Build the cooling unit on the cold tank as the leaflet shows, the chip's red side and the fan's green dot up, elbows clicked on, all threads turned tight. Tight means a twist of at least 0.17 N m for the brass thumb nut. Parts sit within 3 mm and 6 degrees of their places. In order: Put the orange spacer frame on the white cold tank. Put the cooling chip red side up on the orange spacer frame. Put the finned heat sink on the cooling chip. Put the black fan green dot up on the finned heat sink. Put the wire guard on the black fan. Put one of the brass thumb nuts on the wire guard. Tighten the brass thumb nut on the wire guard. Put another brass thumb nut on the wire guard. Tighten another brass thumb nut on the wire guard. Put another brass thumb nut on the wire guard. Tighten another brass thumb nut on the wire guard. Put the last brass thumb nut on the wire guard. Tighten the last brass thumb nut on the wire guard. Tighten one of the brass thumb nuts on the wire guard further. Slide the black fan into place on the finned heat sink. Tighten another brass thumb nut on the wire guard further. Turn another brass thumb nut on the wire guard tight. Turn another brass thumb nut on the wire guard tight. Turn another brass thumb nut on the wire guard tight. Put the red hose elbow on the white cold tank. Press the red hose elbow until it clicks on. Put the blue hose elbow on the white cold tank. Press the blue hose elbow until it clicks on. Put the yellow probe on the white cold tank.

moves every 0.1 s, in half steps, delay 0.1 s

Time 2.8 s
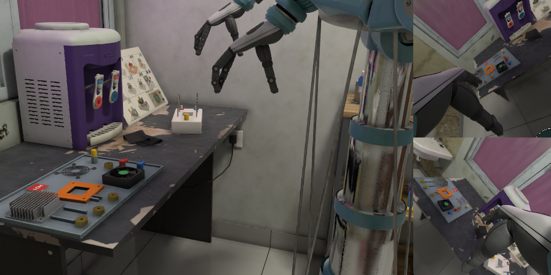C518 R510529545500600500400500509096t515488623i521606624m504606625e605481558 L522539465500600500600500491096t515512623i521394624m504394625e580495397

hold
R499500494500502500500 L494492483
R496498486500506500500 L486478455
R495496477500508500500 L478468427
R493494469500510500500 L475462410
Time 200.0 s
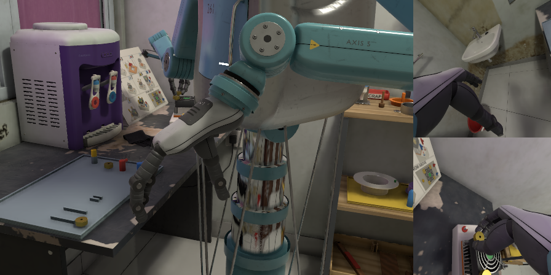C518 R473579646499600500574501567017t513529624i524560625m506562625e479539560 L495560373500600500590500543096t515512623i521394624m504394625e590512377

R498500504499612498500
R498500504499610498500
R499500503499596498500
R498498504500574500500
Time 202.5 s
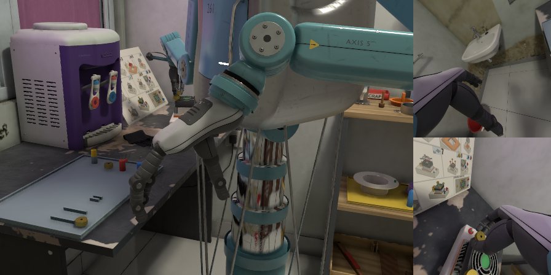C518 R473579646501600500515500599023t517528624i523564625m506568626e497544556 L495560373500600500590500543096t515512623i521394624m504394625e590511377

R501500502499398503500i500502500
R502500503499400503500t499499500
R502500503498400501500
R502500503498398501500t499500500e551446574
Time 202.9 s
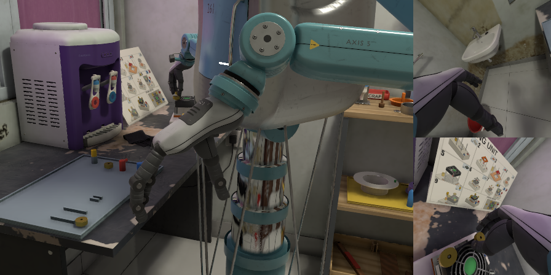C518 R473579646501600500443500582025t516527624i523566625m506568625e520538564 L495560373500600500590500543096t515512623i521394624m504394625e590511377

R502500503498398501500
R500498504498398501500
R500498504498398501500
R499498503498402501500
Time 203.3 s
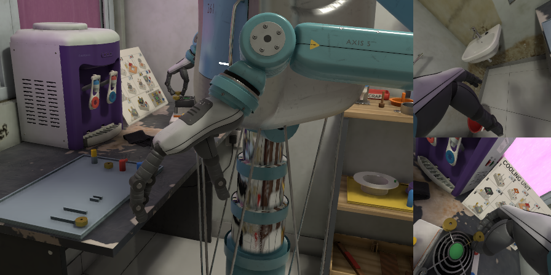C518 R473580646501600500402501521026t516526624i523567625m506568625e526527580 L495560373500600500590500543096t515512623i521394624m504394625e590511377

R498498501498416501500
R498496501500434500500
R498498501500462500500
R500498500500486500500
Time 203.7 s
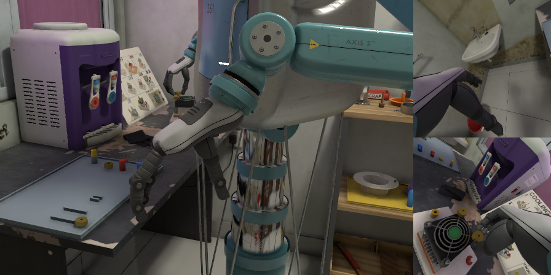C518 R473579646500600500408500460026t515526624i523567625m506568625e516516595 L495560373500600500590500543096t515512623i521394624m504394625e590511377

hold
R500500500t500501500
Rt500503500i500499500m500497500
R500500500500502500500t500505500i500497500m500495500
R502500499500506500500t500499500
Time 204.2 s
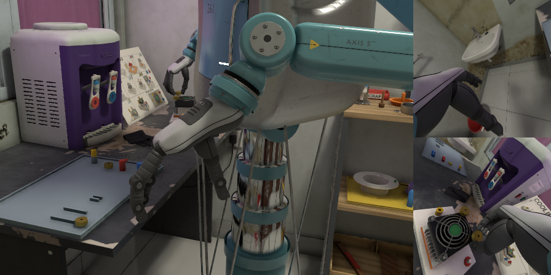C518 R473579646500600500411500455025t515527624i523566625m506567625e514514597 L495560373500600500590500543096t515512623i521394624m504394625e590511377

R502500499500510500500t500499500i500497501m500495500
R502502499500514500500i500497501
R500502500500530500500t500503500i500501500m500499500
R500500500500548500500t501509499i500498499m500498499e535536457
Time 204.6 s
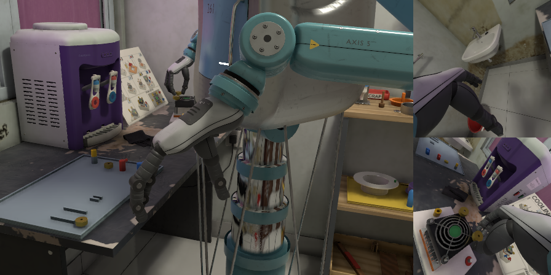C518 R473579646500600500408500461021t515526624i524564626m506561625e517516595 L495560373500600500590500543096t515512623i521394624m504394625e590511377

R500500500500572500500t501513497i499496498m500496498
R500502500500592500500t502513496i499494498m500494497
R499500498500602500500t502513496i499493498m500493497e535552415
R498500497501602502500t503512497m500494498
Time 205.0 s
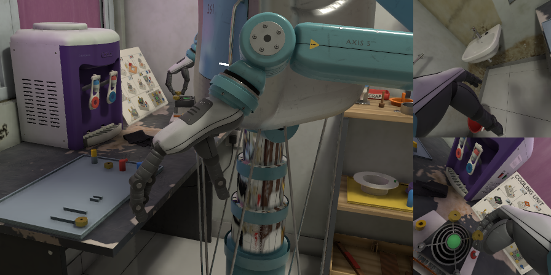C518 R473579647501600500401501510017t514530624i524563625m506560625e525525583 L495560373500600500590500543096t515512623i521394624m504394625e590512377

R496500498501602502500e488554420
R496500498500602500500t504513497
R496500498500604500500t505513497e432552432
R496500498502604499500
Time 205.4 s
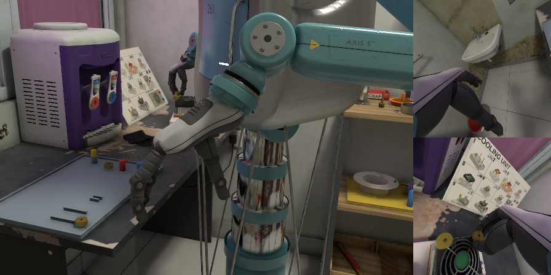C518 R474579646500600499435501576016t513529624i524562625m506560625e524536567 L495560373500600500590500543096t515512623i521394624m504394625e590512377

R494500499502604499500
R494500499500602500500
R494500499500602500500
R494500499499604498500
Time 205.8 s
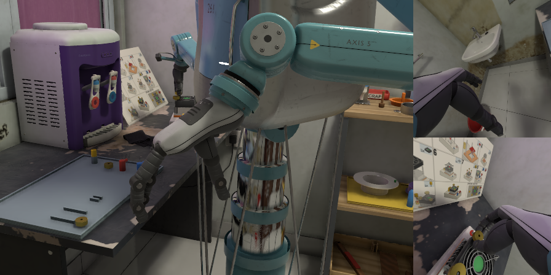C518 R474579646500600500505500600016t513530624i524562625m506560625e504543557 L495560373500600500590500543096t515512623i521394624m504394625e590511377

R493498500499604498500
R494500501499602498500t506513497
R494500501501602497500
R494498501501602497500
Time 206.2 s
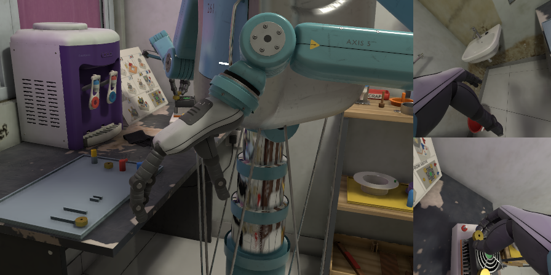C518 R474580646499600499572501569016t513530624i524562625m506560625e480540560 L495560373500600500590500543096t515512623i521394624m504394625e590511377

R495498503500602500500
R496500505500600500500
R496498505499586498500
R496498505499566498500
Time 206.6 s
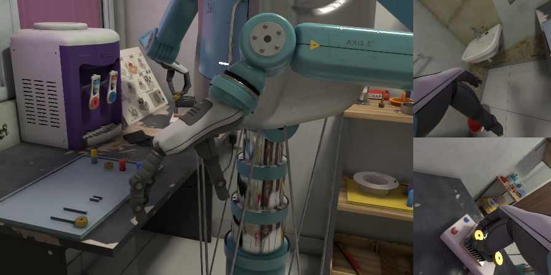C518 R474580645499600500600501501016t514530624i524563625m506560625e466527574 L495560373500600500590500543096t515512623i521394624m504394625e590511377

R498498504500538500500
hold
hold
hold
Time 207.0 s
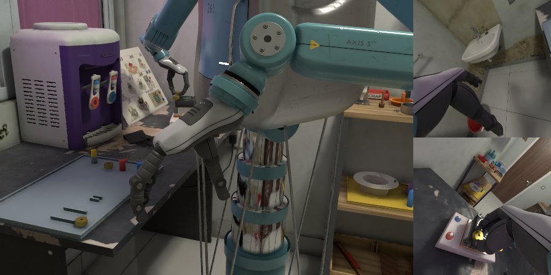C518 R473580645500600501595500470016t514530624i524563625m506560625e465519583 L495560373500600500590500543096t515512623i521394624m504394625e590511377

R500498507498498501500t503506499i499496499m500497499
R501498509498494501500t499500500i500499500m500499500
R501498509500484500500t500499500i500501500m500501500
R500498507500472500500t500499500i500502500m500502500
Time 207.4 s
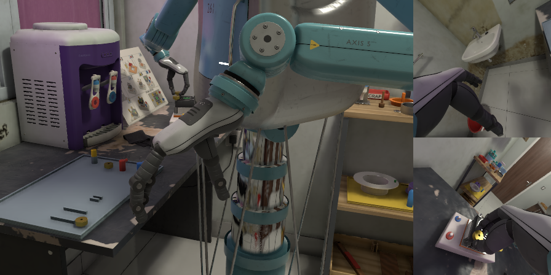C518 R473580645500600500596500471018t514529625i524564625m506561625e465519583 L495560373500600500590500543096t515512623i521394624m504394625e590511377

R499500506500448500500t501498500i500503500
R498500504500424500500t501498500i500503500m500502499
R498500501500404500500t501497500e539572422
R498500501500394500500t501499500m500501499
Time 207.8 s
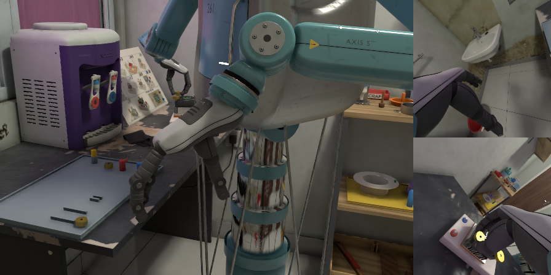C518 R473579646500600500600500506023t514527625i524566625m506564626e467528574 L495560373500600500590500543096t515512623i521394624m504394625e590511377

R500500500500392500500
R500498500500392500500m500502500
R500500500500390500500e601536461
R500500500500390500500
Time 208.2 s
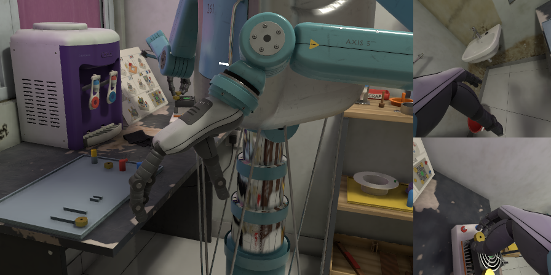C518 R473579646500600500565500576026t514526625i524567625m506565625e481540559 L495560373500600500590500543096t515512623i521394624m504394625e590511377

R501500502498392501500
R501500502498392501500
R501500502498390501500
R501500502499390503500t501501500
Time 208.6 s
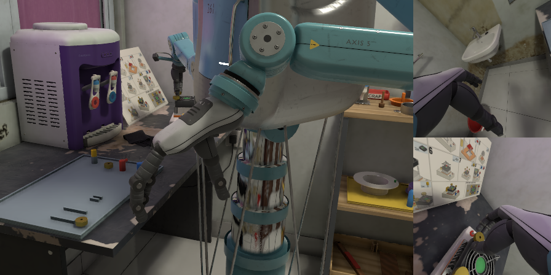C518 R473579646501600500490500600026t515526625i524567625m506567625e505543557 L495560373500600500590500543096t515512623i521394624m504394625e590511377

R502500503499392503500
R502498503498392501500
R502498503498390501500e535440584
R500498504498390501500
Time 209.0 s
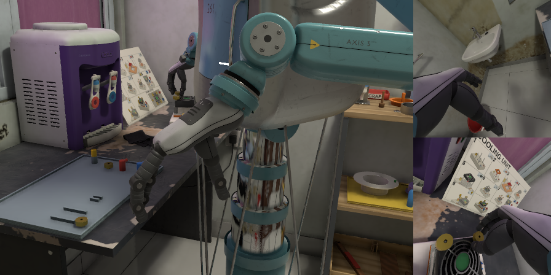C518 R473579646501600500421501562026t515526625i524567625m506567625e526533570 L495560373500600500590500543096t515512623i521394624m504394625e590511377

R498498504498390501500
R498498501498394501500
R498498501499408503500
R498496501499430503500
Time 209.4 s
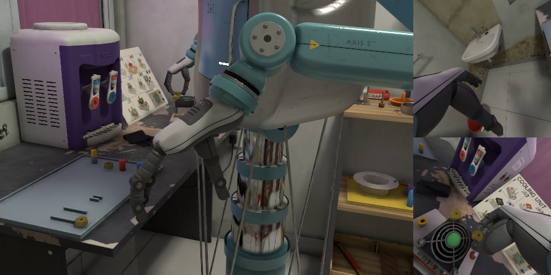C518 R473579647501600500401501486026t516526625i524567625m506567625e522520589 L495560373500600500590500543096t515512623i521394624m504394625e590511377

R500498500500460500500
hold
hold
hold
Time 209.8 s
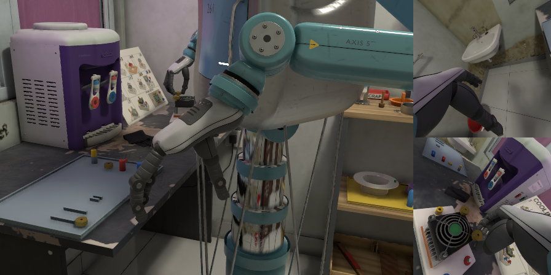C518 R473579647500600500411500455026t516526625i524567625m506567625e514514597 L495560373500600500590500543096t515512623i521394624m504394625e590511377

R501500497500502500500t500506500i500495500m500496501
R501500497500504500500
R501500497500508500500t500506500i500495500m500495500
R502500499500516500500t500503499i500499499m500499499
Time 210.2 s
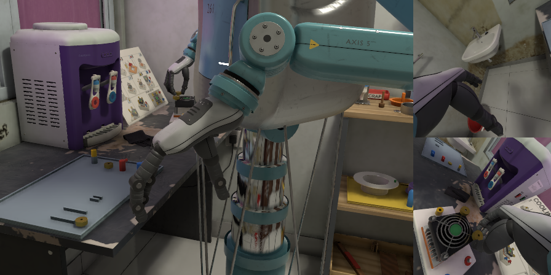C518 R473579646500600500410500456021t515529625i524565626m506564626e515515596 L495560373500600500590500543096t515512623i521394624m504394625e590511377

R500500500500530500500t501508497i499497498m500498498
R500502500500548500500t502513496i499494498m500496498
R499502498500572500500t502511497i499495499e544546438
R499500498500592500500t503512497i499494499
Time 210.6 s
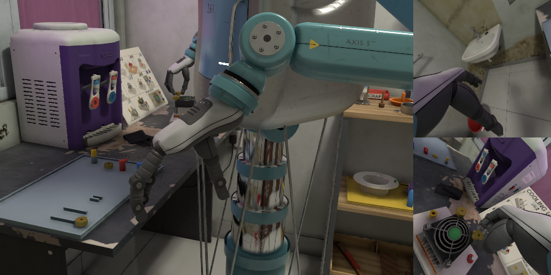C518 R473579647500600500403500477018t514530624i524564625m506562624e521519591 L495560373500600500590500543096t515512623i521394624m504394625e590511377

R499500498500602500500t503512496
R498500497500602500500e515554418
R496500498501602502500t504512496i499494498
R496500498501604502500e461556425
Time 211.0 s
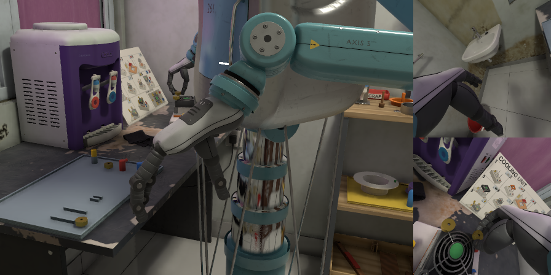C518 R474579646501600499411501545017t513531624i524564625m506562625e528529575 L495560373500600500590500543096t515512623i521394624m504394625e590511377

R494500499501604502500
R494500499502604499500
R494500499502602499500
R496500500500602500500t506513497
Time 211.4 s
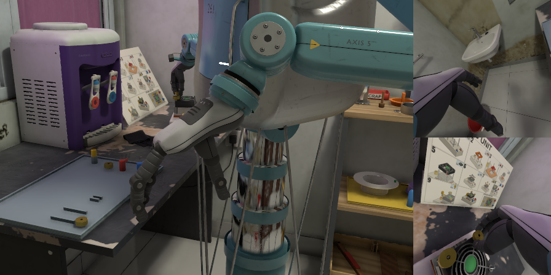C518 R474579646500600500467500594017t513531624i524563625m506562624e516540561 L495560373500600500590500543096t515512623i521394624m504394625e590511377

R496500500499604498500
R496500500499604498500
R494500501501604497500
R495500503501602497500
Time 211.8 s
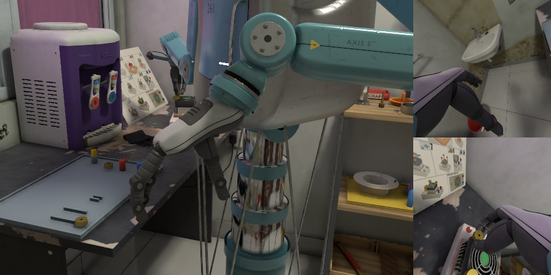C518 R474579645499600499541501591017t514531624i524564625m506562624e493543557 L495560373500600500590500543096t515512623i521394624m504394625e590511377

R497500502499602498500
R498498504499604498500
R498500504499604498500
R498498504499600498500
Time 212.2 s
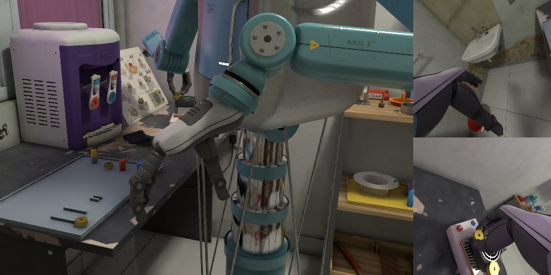C518 R474579645499600500593501538017t514531624i524564625m506562624e472535566 L495560373500600500590500543096t515512623i521394624m504394625e590511377

R499498503499586498500
R499498503500566500500
R499498503500538500500
Rt506513496
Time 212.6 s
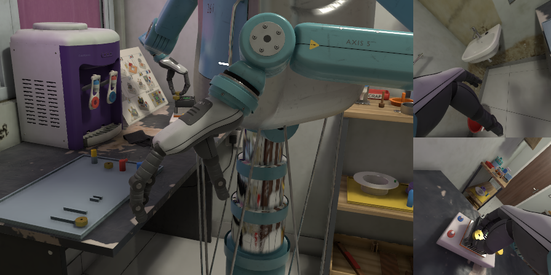C518 R473580645499600500597501476017t514531624i524564625m506562624e465521581 L495560373500600500590500543096t515512623i521394624m504394625e590511377

hold
hold
R503498505500496500500t503506498i499496499m500499499
R504498507500494500500t499500500i500499500m500499500
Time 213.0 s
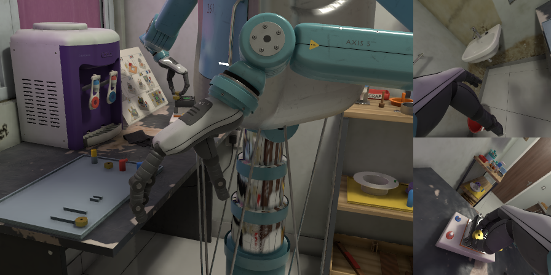C518 R473579645500600500595500470017t515531624i524564625m506562624e466520583 L495560373500600500590500543096t515512623i521394624m504394625e590511377

R501498506500486500500t499499500i500501500m500501500
R501498506500472500500t500499500i500502500m500502500
R500500504500448500500t501499500i500503500m500502500
R500500500500424500500t501499500i500502500m500502500
